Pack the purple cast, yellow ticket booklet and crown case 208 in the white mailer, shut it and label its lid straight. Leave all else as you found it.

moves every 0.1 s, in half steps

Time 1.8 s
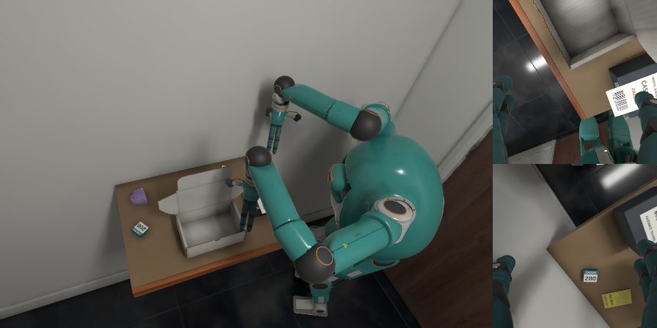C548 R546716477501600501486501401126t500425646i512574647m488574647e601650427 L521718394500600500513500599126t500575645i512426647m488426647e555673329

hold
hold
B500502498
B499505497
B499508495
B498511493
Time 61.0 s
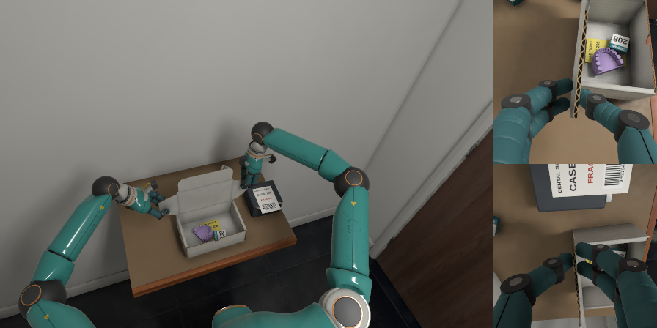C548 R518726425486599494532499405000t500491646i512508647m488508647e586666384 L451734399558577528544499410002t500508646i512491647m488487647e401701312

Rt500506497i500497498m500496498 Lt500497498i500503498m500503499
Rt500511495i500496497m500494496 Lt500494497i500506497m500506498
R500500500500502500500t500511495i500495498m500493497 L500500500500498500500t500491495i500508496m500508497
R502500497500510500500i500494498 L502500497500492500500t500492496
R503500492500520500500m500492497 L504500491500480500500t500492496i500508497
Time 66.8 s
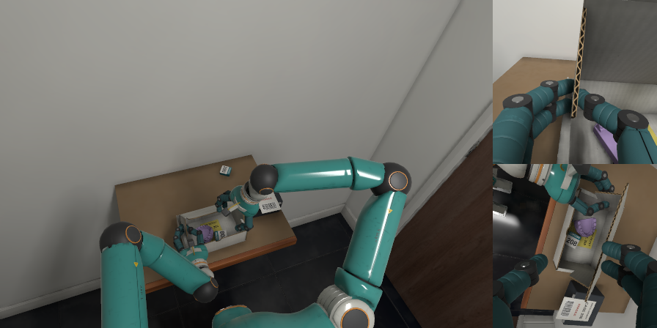C548 R506704376471595509437474573058t500462645i512537647m488537647e598643368 L469745387462518591592499539000t500506644i512493646m488492645e442679339

R465478544450552503500
R458486556457546500500
R446494570474528499500
R440500575490512501500
R447508568e438512516
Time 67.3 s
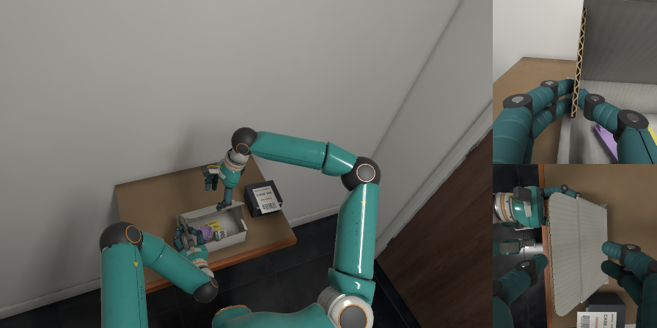C548 R493702392471595491460496592058t500462645i512537647m488537647e583646375 L469745387462518591592499539000t500506644i512493646m488492645e442679339

R463516548
R482522519
R498528499
R508538484500500500500
R511542476
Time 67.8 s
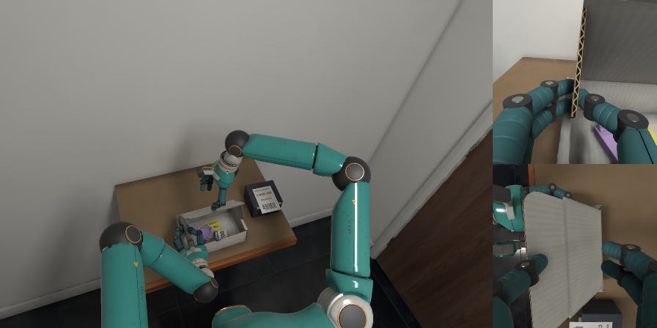C548 R490709394471595492460496592058t500462645i512537647m488537647e579649377 L469745387462518591592499539000t500506644i512493646m488492645e442679339

R511542473499500497500
R510542475499500494500
R508550481499500490500e489502502 L497506501
R503554488500500486500t500497501e474500502
R501554496503500481500
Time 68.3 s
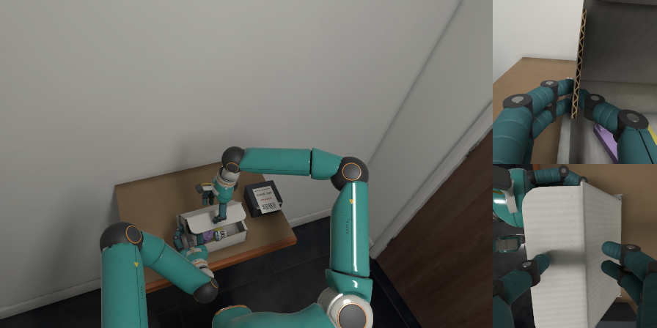C548 R492720389479597491460500592055t500464645i512537647m488537647e578650378 L469745387462518591592499539000t500506644i512493646m488492645e442679339

R496554502505500479500t500496501
R492554512505500475500t500496501
R488548521505500475500t500496501
R485544529505500479500t500498500
R485536529501500484500
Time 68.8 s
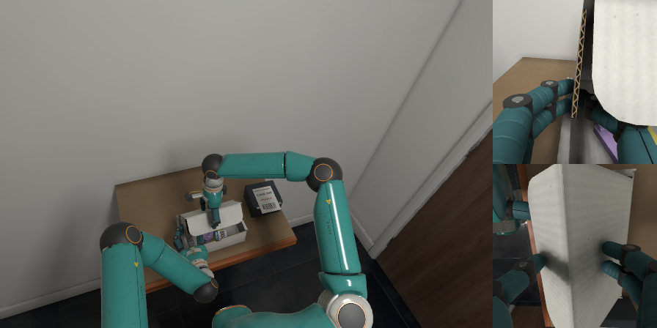C548 R490732393499600494461505592061t500458646i512537647m488537647e563653379 L469745387462518591592499539000t500506644i512493646m488492645e442679339

R488524525499500490500t500498500
R491514520t500506499i500495499m500495499
R497508512501500498500t500508499
R498504506t500509499
Rt500509499i500496500m500496500
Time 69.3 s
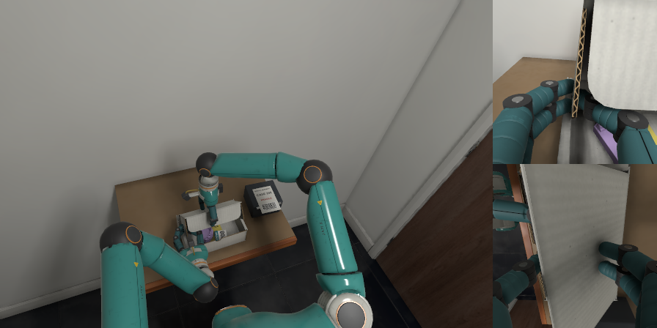C548 R489734396503600494461507592056t500460645i512533646m488534646e557657380 L469745387462518591592499539000t500506644i512493646m488492645e442679339

Rt500510499i500495500m500495500
Rt500510499i500494500m500494500
Rt500510499i500494499m500494499
Rt500508499
Rt500505500i500496500m500496500
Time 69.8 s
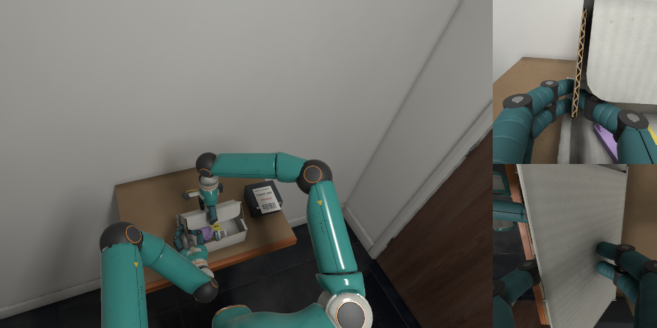C548 R489734396503600494461506592049t500465645i512531646m488531646e557657380 L469745387462518591592499539000t500506644i512493646m488492645e442679339

Rt500503500i500498500m500498500
Rt500502500i500499500 Lt500475484m500520489
R500500500498498499500t500501500i500499500m500499500 Lt500487494i500511495m500510496
R500502500496498499500i500499500 L497502501t500501500i500500501m500500501e509492501
R500502500494500498500t500501500i500499500m500499500 L497500501t500502500i500498500m500498500e513484502
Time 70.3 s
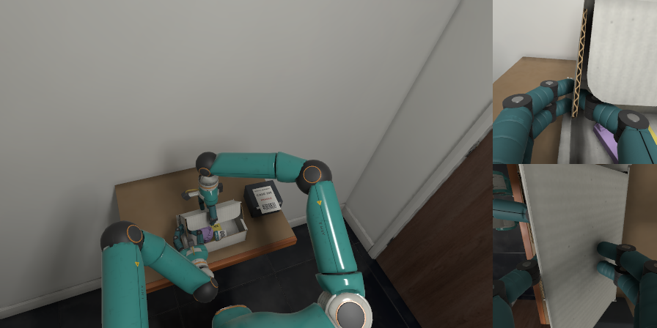C548 R489734396503600493460508591052t500463646i512532646m488532646e557657380 L469745387462519591592499539000t500508645i512492647m488491646e443678339

R501504498494500498500i500499500m500499500 L497496501t500503500i500497500m500497500e514482500
R501506496495498497500i500499500m500499500 L501496496500500500500t500503499i500496499m500496499e514486500
R501506496495498497500 L504496486m500496500e518490502
R501508496 L511500469m500499500e534490506
Ri500498500 L521500451t500501500m500501500e555486508
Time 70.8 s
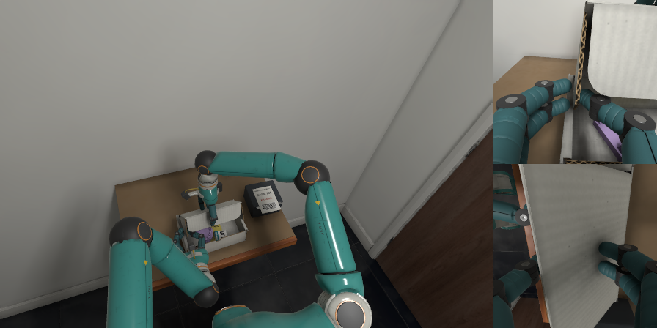C548 R489734396504599490460511591055t500462646i512533646m488533646e556658380 L471745382462519591592499539007t500512644i512488646m488488645e448674340

R503508495 L516494441t500502500i500498500m500501500e562478505
R503510495500500500500m500498500 L501490438t500503501m500499501e555470501
R503512492t500502499 L481484446492498497500t500503501i500497500m500497501e533448491
R503512492502500501500 L459476460481498492500t500503501e499416473
R504516491506500502500e508492498 L445476478469498489500t500504501i500497501m500496501
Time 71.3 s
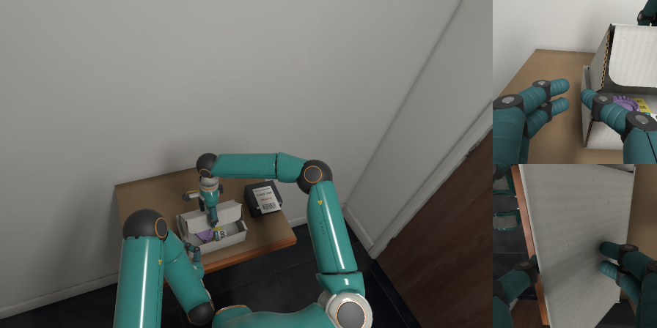C548 R489735395502600493460508591057t500460646i512534646m488534646e558657380 L467740368463528588592499539012t500515645i512486646m488486646e458662338

R506518487511498502500e508486496 L441476491458498484500t500502500m500498500
R506522484512500503500e513484495 L440480500451498479500t500504500i500496500m500496500
R506524484514500507500t500504500 L442482504448498477500t500501500i500499500m500499500e367416382
R508528484514500507500 L445486504445500478500t500504500i500496500m500496500e367454379
R507526486516500506500 L443484505445502478500t500501500i500499500m500498500e384480386
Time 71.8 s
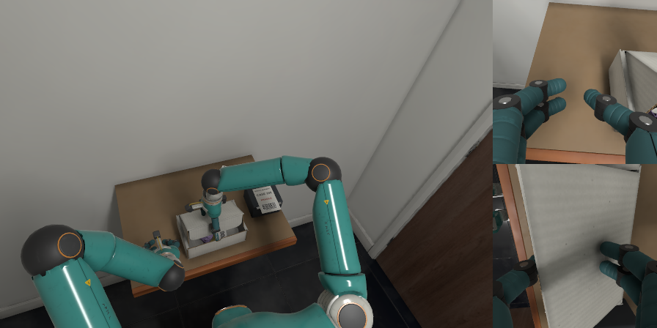C548 R491739392496600508460491591058t500460646i512535646m488535646e561652378 L451736368471570565591500541020t500519645i512482647m488482646e428639312

R505524489516500506500 L444482508450502478500t500504500i500496500m500495500e414494406
R505524489513500506500 L448484509452500478500t500501500i500499500m500499500e435510435
R505520489i500497500m500498500 L461488508462500482500t500503500i500497500m500497500e455518463
R505516489498500499500t500503500i500499500m500499500 L473492504473502487500e472518481
R505516489491500496500t500498500i500504500m500504500 L486500500484502494500e484514494
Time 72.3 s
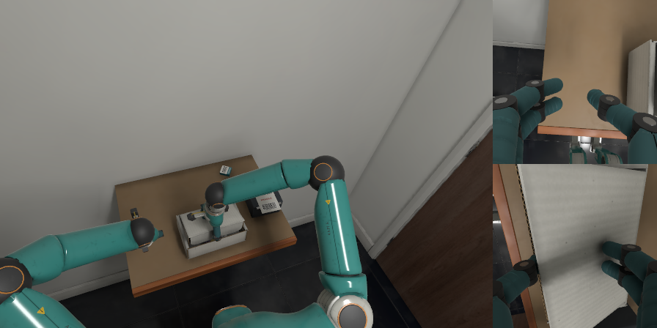C548 R492743389493598516461482590061t500460646i512538647m488538647e562650377 L441733369485592537592499540027t500522645i512479647m488479646e411641296

R504512491483498493500t500500499i500502500m500502500 L494498498494500498500e494506498
R504512491480498491500t500495499i500506500m500506500 L498500499
R503512492478500490500t500498499i500503500m500503500
R503514492478500490500t500494500i500506500m500506500
R503512495480500491500t500499500i500503500m500503500
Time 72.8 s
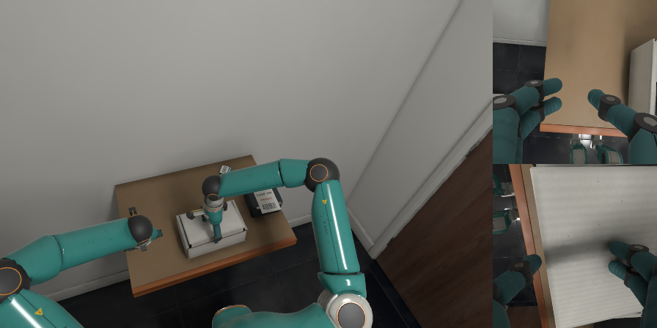C548 R493744387500600500460500592074t500454645i512545646m488545646e561654379 L440733369485592536591499540027t500523645i512478647m488478646e410642296

R502512497481500492500t500498500i500505500m500505500
R501514498486500493500t500499500
R501516498491500496500
R501514498492500497500
Rm500500501
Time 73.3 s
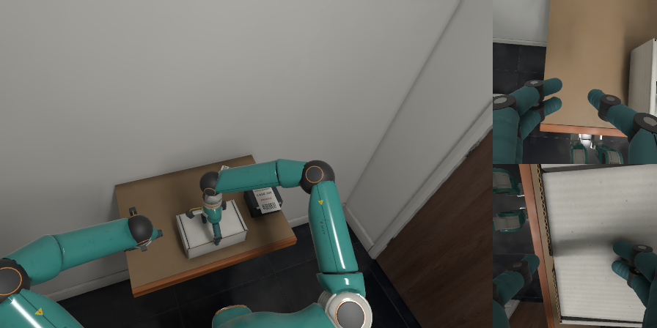C548 R493746387504600491460510591078t500453645i512548646m488548646e560658381 L440733369485592536591499540027t500523645i512478647m488478646e411641296

Ri500501501
Ri500500501m500499501
hold
Ri500499500m500499501
Rm500498501
hold
R501502498i500499500
R501490498m500498500
R501472498i500499500m500497500e504484493
R501458498i500499500e507476490
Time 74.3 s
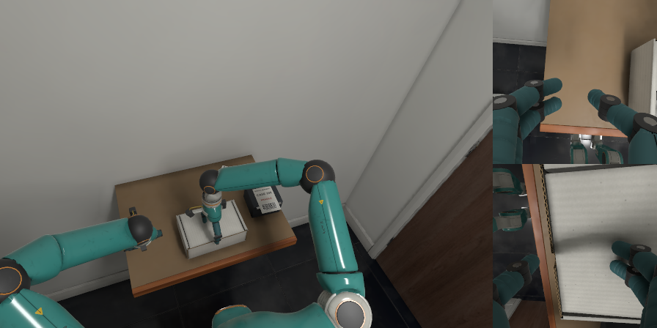C548 R493743386504599490460511591077t500453645i512547647m488546647e560657380 L440734369485592536591499540027t500523645i512478647m488478646e410642296

R501464498m500499500
R500478500m500501500
R499490502
hold
hold
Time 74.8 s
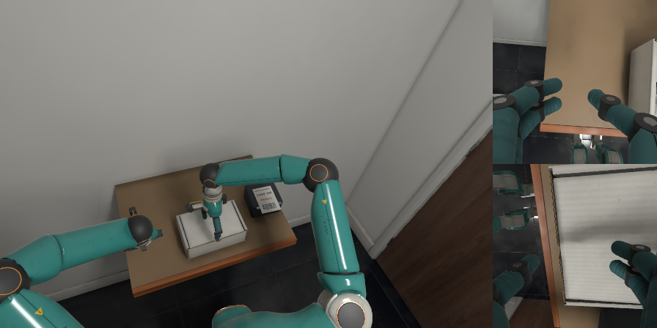C548 R493737386504599490460511591077t500453645i512546647m488546647e561655379 L440733369485592536591499540027t500523645i512478647m488478646e410642296

hold
B499496500
B498490500
B497484500
B496478500
B495473499
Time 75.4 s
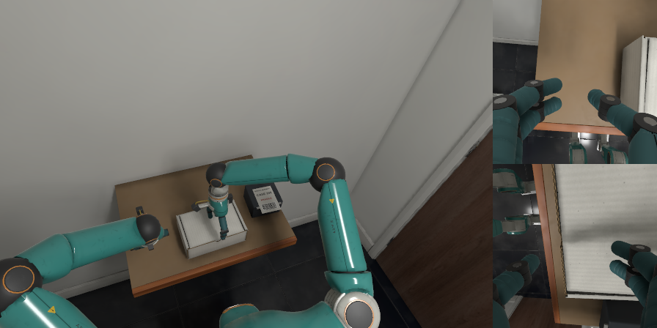C548 R499737388504599490460511591077t500453645i512546647m488546647e567655380 L446733370485592536591499540027t500523645i512478647m488478646e417642297

B494469499
B494467500
B493465500
B493465500
B493466499
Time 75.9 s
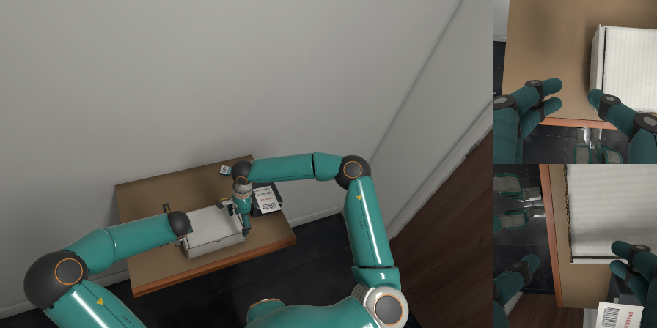C548 R517737391504599490460511591077t500453645i512546647m488546647e585655384 L464733374485592536592499540027t500523645i512478647m488478646e435642301

B494469499
B495472500
B496476500
B496481500
B497488500
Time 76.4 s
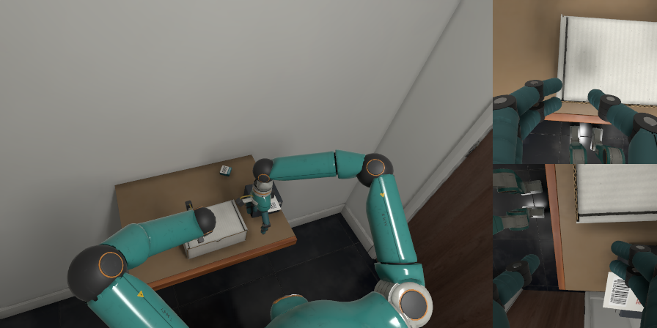C548 R532737395504599490460511591077t500453645i512546647m488546647e599655387 L479733377485592536592499540027t500523645i512478647m488478646e449642304

B499494500
hold
hold
hold
hold
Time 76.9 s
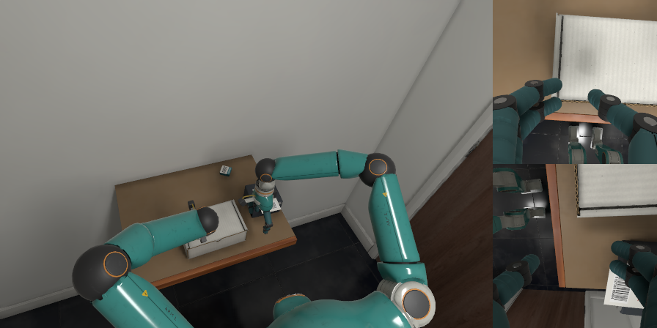C548 R533737395504599490460511591077t500453645i512546647m488546647e601655387 L480734377485592536592499540027t500523645i512478647m488478646e450642305

R506500502508500503500t500501500i500498500m500499500 L490500508494500498500t500498500i500502500m500501500e489514502
R511500505517502507500t500510500i500490500m500490500 L472500520487500494500t500497499i500503499m500502499e479530505
R520502509531504511500t500512500i500488500m500488500 L445502535477500492500t500488496i500509497m500508498e480538515
R529504510545506516500t500512500i500488500m500488500 L426500549469502489500t500497499i500503499m500502499e489542531
R537502513553504519500t500511500i500488500m500488500 L421500553466502487500t500490497i500508498m500508498e504540548
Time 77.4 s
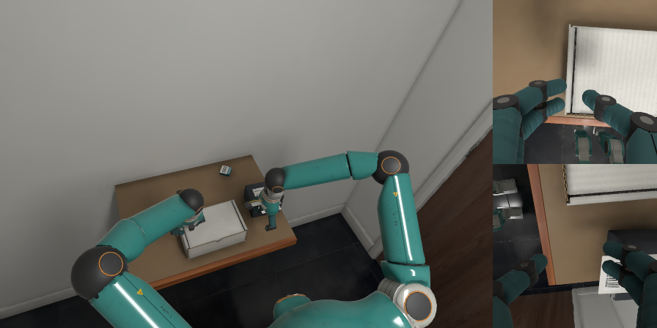C548 R537738397496599512463487592056t500463645i512536647m488536647e607647384 L470734384491597521592500540015t500515643i512484645m488483645e447649308

R540504515553504519500t500511500i500488500m500488500 L425500551466502487500t500505503i500497502m500498502e512546561
R540504515553506519500t500512500i500488500m500488500 L442498540473502489500t500505502e512540554
R542506516553506521500t500506499i500495499m500495499e518486491 L459500528484502492500
R537506517549504521500t500503500i500497500m500496500e525522517 L478500514492500497500
R529510517543502519500t500507498i500495498m500494498e521548533
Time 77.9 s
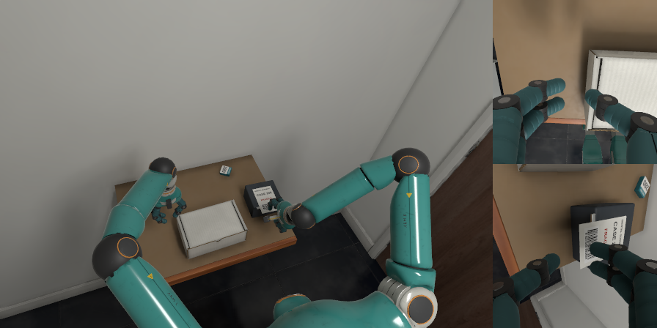C548 R548739403481580557473440575032t500475645i512524646m488524646e614642381 L456734392500600500592500539021t500520645i512482647m488481647e450658320

R515508517530502513500t500499500i500500501m500499500 L499500502
R503508514t500506499i500495499m500495499
R497508508t500498501i500501501m500501501 L497500501500500500500
R498504503t500505499i500496499m500497499
Rt500498501i500501501m500501501
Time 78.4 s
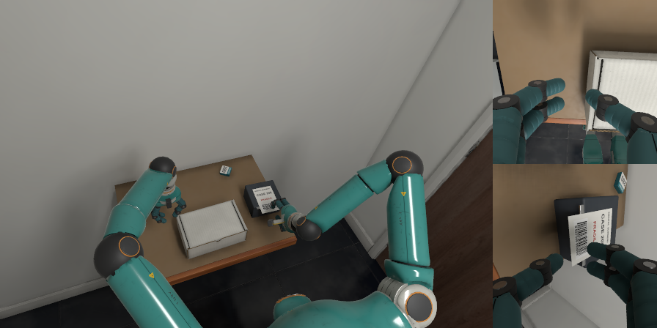C548 R549740406477571567477429567025t500479645i512521646m488520646e615648385 L456734393500600500592500539022t500520645i512482647m488481647e450658320

hold
Rm500502501
R497504505
R495512511
R492522519
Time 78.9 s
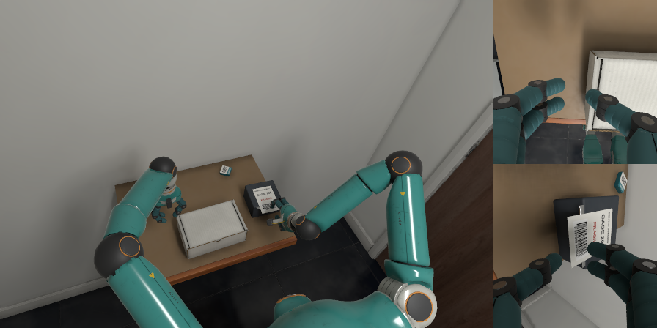C548 R549742407478571567477430567027t500478645i512522647m488521647e614649385 L456734393500600500592500539022t500520645i512482647m488481647e450658320

R491528528
R490530529
R490526529t500501500i500498500m500498500
R490516525t500502499i500497499
R493508522t500501500i500498500m500499500e493504503
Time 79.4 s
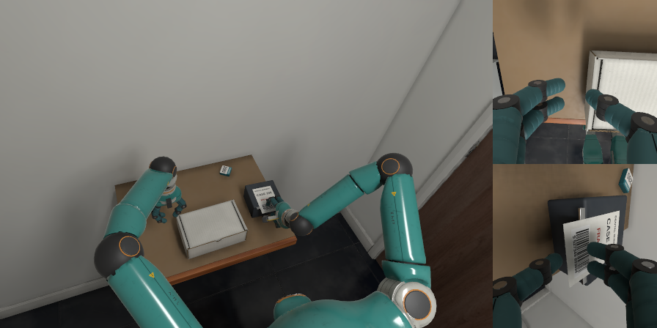C548 R546748414478571567477430567025t500478645i512520647m488520647e612654388 L456734393500600500592500539022t500520645i512482647m488481647e450658320

R496502514t500504500i500495500m500495500
R497498508i500495500m500495500
R499496504t500504501
Rt500501500i500498500m500498500
Rt500504499i500496499m500496499
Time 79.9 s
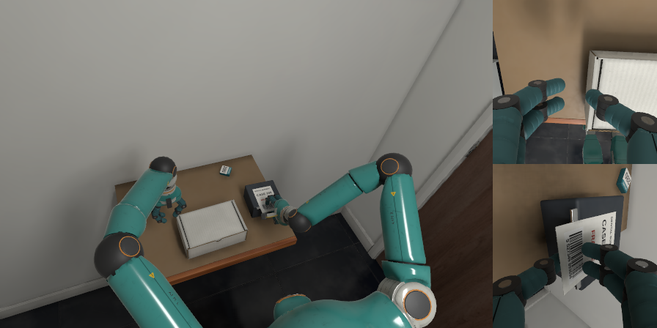C548 R545748416477571567477430567016t500482646i512515647m488515647e612654388 L456734393500600500592500539022t500520645i512482647m488481647e450658320

Rt500501500i500499500m500499500
Rt500504499i500497499m500497499
Rt500502500i500499500m500499500
Ri500498499m500498499
Rt500499501i500501501m500500501
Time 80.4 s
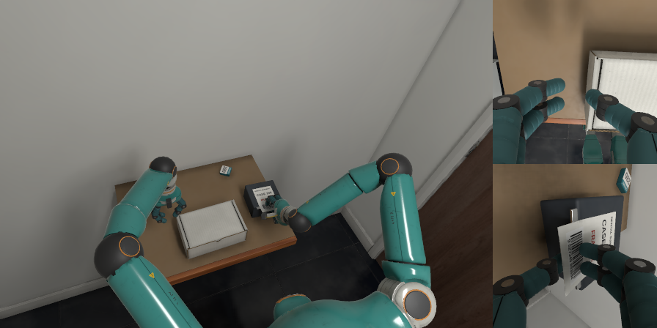C548 R545748416477571567477430567010t500486645i512513646m488513646e612654388 L456734393500600500592500539022t500520645i512482647m488481647e450658320

R500498500t500503501i500496501m500496501
Rt500504501i500497501
Rt500505500i500495500m500495500
Rt500506500i500494500m500494500
Rt500506500i500494500m500494500
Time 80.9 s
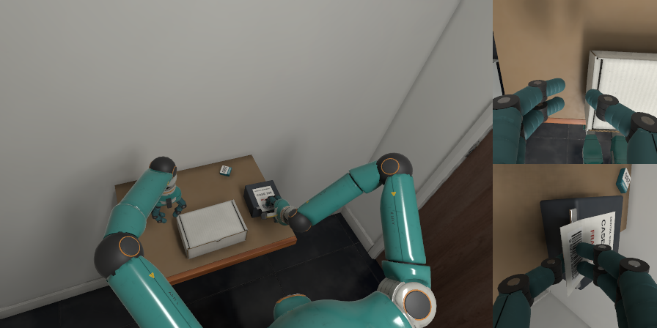C548 R545748416477571567477430567002t500490646i512509647m488509647e612654388 L456734393500600500592500539022t500520645i512482647m488481647e450658320

Rt500503499i500498499m500497499
Rt500505497i500496497m500495497
hold
R500500500
R500496500
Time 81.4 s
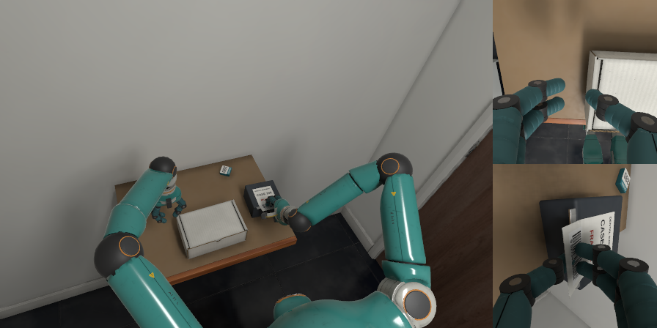C548 R545748416477571567477429567000t500491645i512508646m488508647e612654388 L456734393500600500592500539022t500520645i512482647m488481647e450658320

R500488500
R499480502
R499472502i500496499m500495498
R498468503
R498464503e510474485
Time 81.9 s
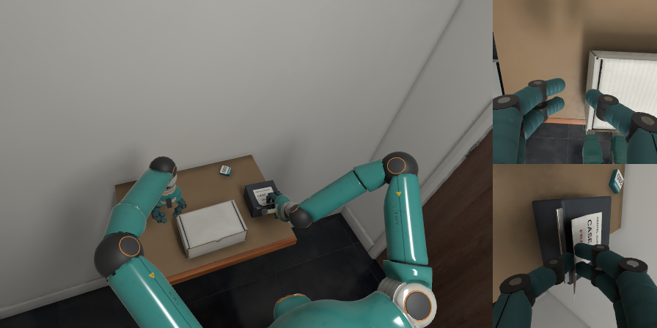C548 R545742417477571567477430567000t500492645i512507646m488507646e614651386 L456734393500600500592500539022t500520645i512482647m488481647e450658320

R498460506t500504499m500497499e511472483
R501456503e517472482
R500448500e523478484
R493452493e520490492
R480452487503498502500e504488491 L500498500
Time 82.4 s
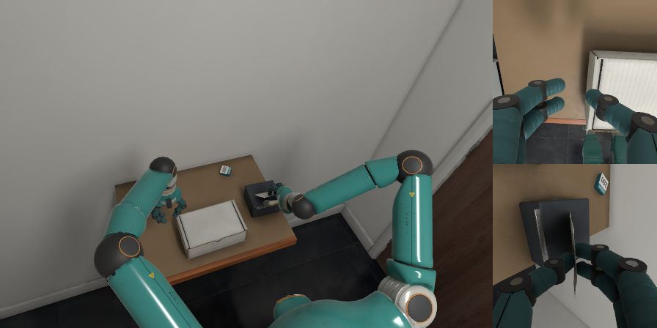C548 R544730417477571567477430567000t500493645i512507646m488507646e619645382 L456734393500600500592500539022t500520645i512482647m488481647e450658320

R460468478506498502500e471486493
R436484469506498502500e439494498
R423494468506498502500e421496495
R417498466508496503500m500495498e415502494
R415498465508496503500e414502488
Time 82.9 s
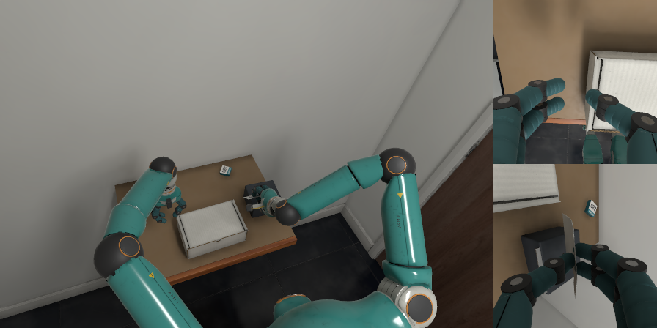C548 R528725409474567570477425562000t500493645i512507646m488507646e603643381 L456734393500600500592500539022t500520645i512482647m488481647e450658320

R418500464508496503500e416506485
R416500463507496504500e419510481 L506496506
R416502463507496504500e420516480 L515496513
R417498466509496504500e421514474 L535484531
R420500465508496503500e427516473 L555478547
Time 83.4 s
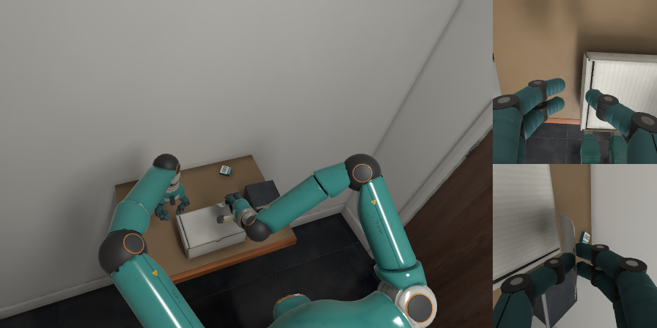C548 R505725400470561574477420556000t500493645i512507646m488506646e581646375 L460732396500600500592500539022t500520645i512482647m488481647e453658323

R434508470506498502500e437518475 L572476554
R451514477505498503500e452520482 L586480551
R471516485503498502500e469516489 L590486539
R487510494 L586492529
R497512498 L567502516
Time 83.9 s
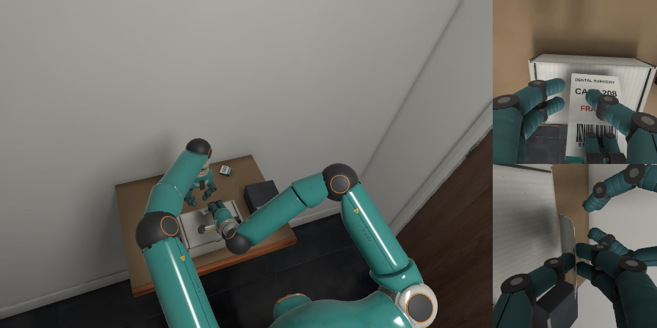C548 R494728394468558575478418553000t500493645i512507646m488506646e570650371 L481728407500600500592500539022t500520645i512482647m488481647e468658335

L541498511
L518500505
hold
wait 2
L500500500
hold
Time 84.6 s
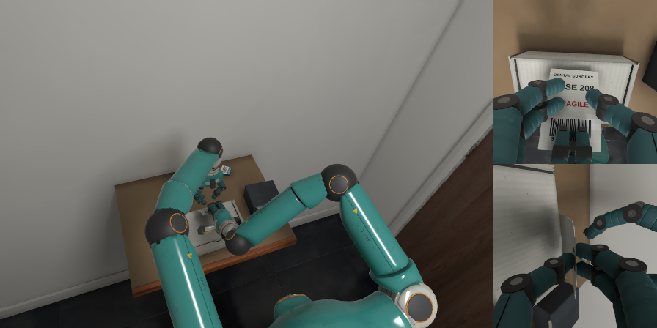C548 R493729394468557575478418553000t500493645i512507646m488506646e569650371 L487728409500600500592500539022t500520645i512482647m488481647e471659337

R501502503500498500500 L501504498
R500506507501496498500 L501510498
R500512507 L499514497
R499516504501498498500 L499516497
R499520497 L502518497
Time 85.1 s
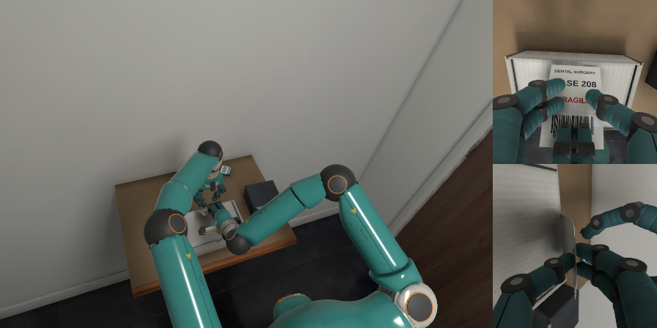C548 R493731396467557575476418552000t500493645i512507646m488506646e569652372 L487731408500600500592500539022t500520645i512482647m488481647e470659337

R503526488 L502518497
R508532481 L501518496
R509536480t500503499i500497499m500498499 L501518496
R509538480t500501500i500499500m500499500e483516496 L502520497
R508536484t500499500i500501500m500501500e483516496 L502524497
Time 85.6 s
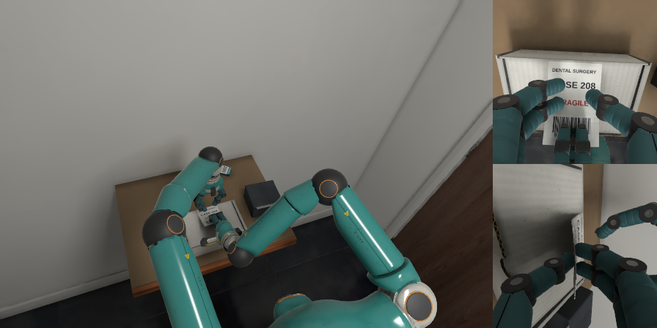C548 R495740391467557575476418552000t500492645i512507647m488507647e566656372 L488736407500600500592500539022t500520645i512482647m488481647e469661337

R505530489t500497500i500503500m500503500 L502530494
R503522492t500496500i500504500m500504500 L502538494
Rt500494500i500506500m500506500 L502536497e501508503
R500502500t500494500m500505500 L502538497
Rt500494500m500504500 L502532497
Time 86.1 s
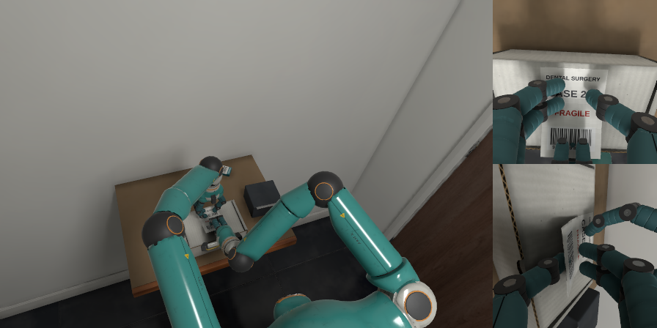C548 R496744390467557575476418552010t500486645i512513646m488513646e564659372 L488745406500600500592500539022t500520645i512482647m488481647e468664338

Ri500502500 L499530497
Rt500498500 L500526500
L500528500i500499500
Rt500501499
R499500502t500502500 L497528501i500499501
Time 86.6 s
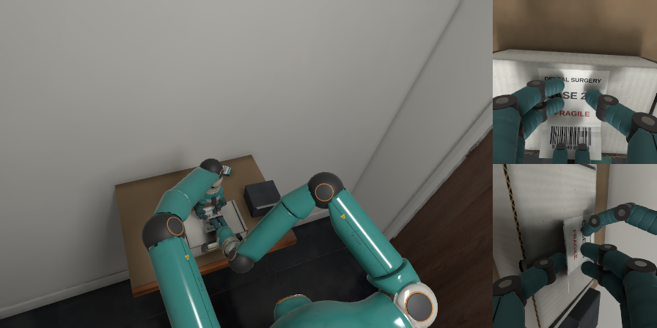C548 R496744389467557575476418552015t500482645i512514647m488514647e564659372 L489746406500600501592500539022t500520645i512481646m488481646e468665338

Rt500502500 Lt500498500i500501500m500502500
Rt500502500 Lt500496499i500503499m500504499
hold
Li500503500
R498498506
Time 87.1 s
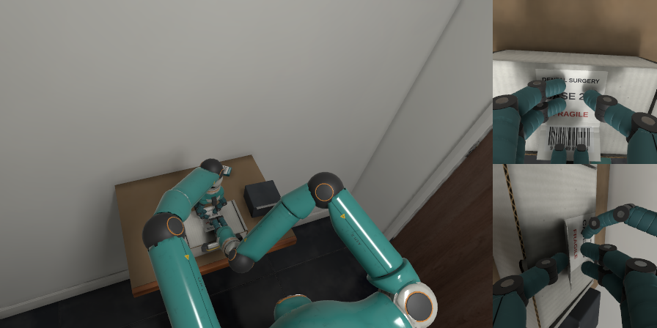C548 R496744389467557575476418552013t500484646i512514647m488514647e564659372 L489746406500600501592499539018t500518643i512482645m488483645e468665338

R496498507
R496500507
hold
hold
hold
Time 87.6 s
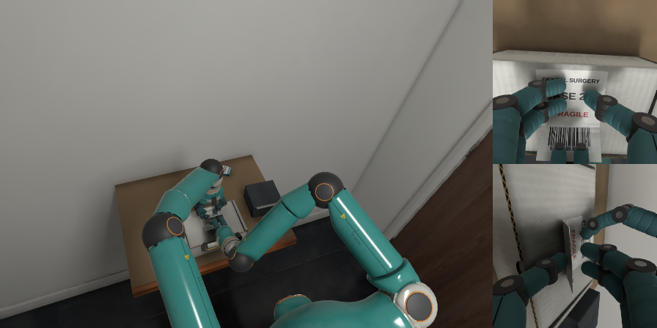C548 R496744390467557575476418552013t500484646i512514647m488514647e564659372 L489746406500600501592499539017t500518644i512483645m488484645e468665338

R501498498494500498500i500501500m500501500 L495510497m500500501
R506496492491500496500t500497500i500503500m500503500 L498496492t500501501i500499501m500498501
R519488489484500492500 L510490468t500504502i500496502m500495502
R533482486478498490500t500496500i500504500m500504500 L520490446t500505502i500495502m500495501
R553478497475500490500t500496500i500504500m500504500 L520504453t500504501i500496501m500496501
